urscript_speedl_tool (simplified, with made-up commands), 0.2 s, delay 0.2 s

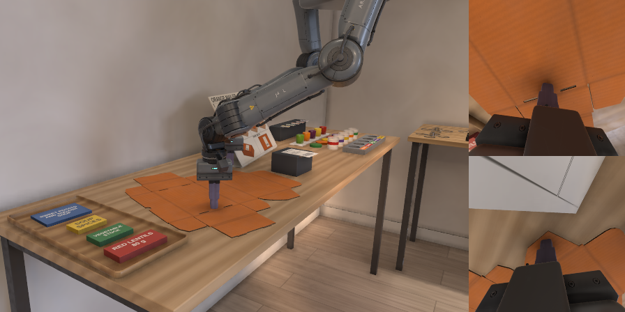R -12 387 1350, 0 100 0, 99 0 11, 0. L -50 385 995, 0 100 0, 99 0 11, 0. Base. Camera 402, 0 24 97, 100 -2 0

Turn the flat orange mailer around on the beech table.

right: speedl(in_tool([-0.002, -0.022, 0.001, -0.01, 0.00, -0.13]), a=5)
right: rq_move(255)
left: speedl(in_tool([-0.008, 0.022, 0.003, -0.01, -0.01, -0.12]), a=5)
left: rq_move(255)
set_base([0.000, 0.000, 0.00])
